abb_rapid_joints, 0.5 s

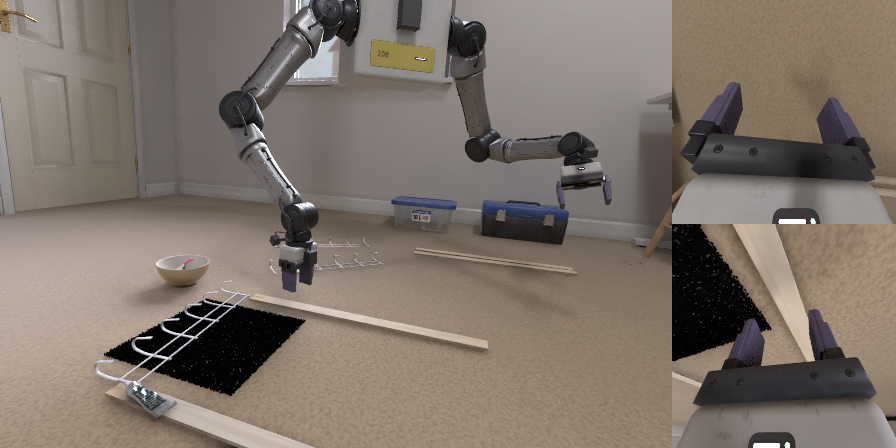R joints 8 42 -66 76 34 -45 4, 257 -330 73, 0 -1 -100, -65 76 0, 56. L joints -17 26 19 104 47 -67 120, 377 447 312, 49 -20 -85, -67 -70 -22, 94. Torso joints 10. Base. Camera 1124 -494 412, -94 28 -20, 28 96 5
T_ROB_R: MoveAbsJ [8.0,42.1,-65.7,75.9,34.2,-45.0,3.8], vmax, fine, tool0;
T_ROB_R: g_MoveTo 56.4;
T_ROB_L: MoveAbsJ [-16.7,26.4,18.7,103.9,47.2,-67.5,120.1], vmax, fine, tool0;
T_ROB_L: g_MoveTo 94.0;
Set_torso [9.7];
Set_base [0.0,0.0,0.0];

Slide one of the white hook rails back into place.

T_ROB_R: MoveAbsJ [1.4,46.7,-58.0,78.3,36.1,-43.4,18.9], vmax, fine, tool0;
Set_base [0.1,0.1,0.0];
